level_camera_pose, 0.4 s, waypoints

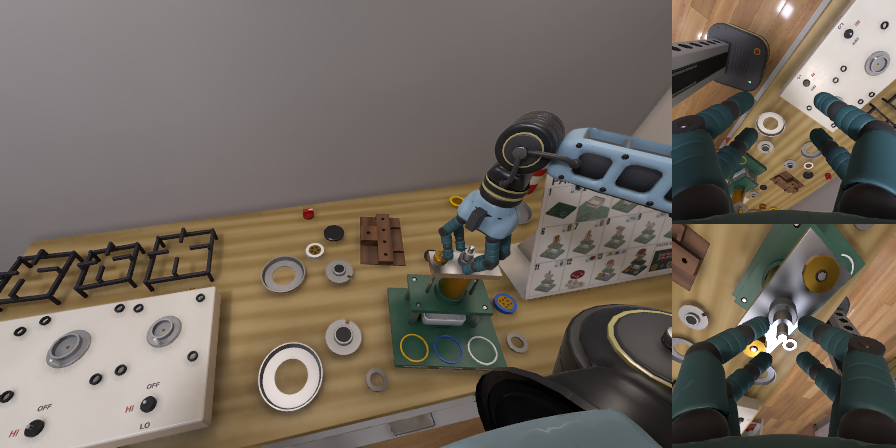R 231 420 327, -9 99 -7, 61 0 -80, 23, tips 19 -19 131, 19 19 131, -19 19 131, -19 -19 131. L -331 244 25, 0 100 0, -74 0 67, 49, tips 19 33 131, 19 -33 131, -19 -33 131, -19 33 131. Base. Head -29 46. Camera 668, 0 72 70, 100 0 0
R558605332491599493561500420023t500500500i500500500m500500500r500500500 L417561256500600500426500567049t500500500i500500500m500500500r500500500 B500500500 E500500

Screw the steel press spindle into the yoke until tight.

R562605330501599489600500510022t500501500m500499500 L417561256500600500425500566050 E501500
